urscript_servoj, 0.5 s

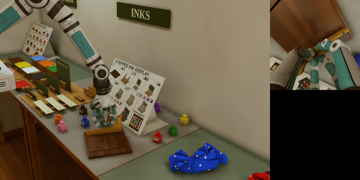R joints 33 46 104 -13 28 -91, 489 -311 925, -2 -11 -99, 35 93 -11, 1, tips 0 -9 147, 22 -9 147, 6 6 146, -6 6 146, -23 -9 149. Torso joints 823. Base. Camera -112 -1412 1617, 53 75 -38, 82 -57 0
servoj([0.5779, 0.8049, 1.8130, -0.2305, 0.4907, -1.5833])
rq_move(253)
set_thumb([0.000, -0.009, 0.147])
set_index([0.022, -0.009, 0.147])
set_middle([0.006, 0.006, 0.146])
set_ring([-0.006, 0.006, 0.146])
set_little([-0.023, -0.009, 0.149])
set_torso([0.823])
set_base([0.000, 0.000, 0.0000])

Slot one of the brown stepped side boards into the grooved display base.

servoj([0.5777, 0.8084, 1.8097, -0.2316, 0.4899, -1.5819])
rq_move(244)
set_thumb([0.000, -0.012, 0.145])
set_index([0.028, -0.011, 0.146])
set_middle([0.007, 0.010, 0.148])
set_ring([-0.006, 0.009, 0.146])
set_little([-0.029, -0.011, 0.148])
set_base([0.000, 0.000, 0.0003])
